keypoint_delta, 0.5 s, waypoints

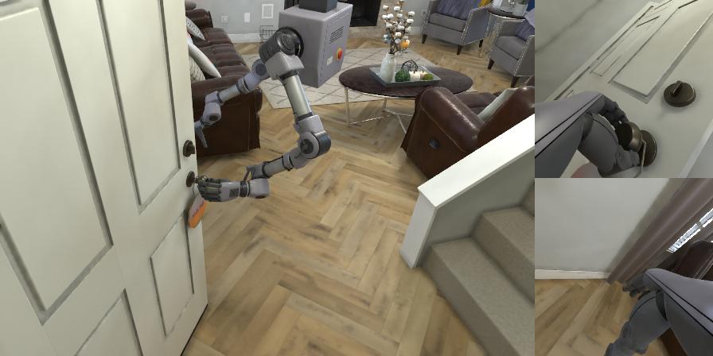R -324 1092 1776, 0 100 0, -86 0 50, 96, tips 15 -12 123, 26 105 124, 5 106 125, -16 106 122, -40 102 103. L -204 930 1220, -95 0 30, 28 33 90, 43, tips 16 -18 124, 23 -76 125, 5 -76 126, -13 -68 122, -33 -69 109. Base. Camera 1820, 2 59 80, 100 -4 0

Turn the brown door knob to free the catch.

R502501499500500500500500500 L502499499496496487504506513t506457483i498527492m500518495r500499500l500500500 B344515433
